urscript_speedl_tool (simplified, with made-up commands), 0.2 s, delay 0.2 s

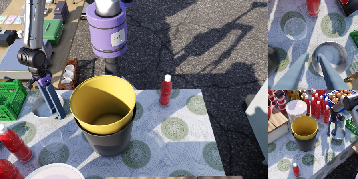R -450 1013 718, 0 100 -1, -81 0 58, 43. Camera 1086, 0 75 66, 100 0 0

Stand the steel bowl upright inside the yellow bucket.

speedl(in_tool([-0.002, -0.002, 0.000, 0.00, 0.00, 0.00]), a=5)
rq_move(255)
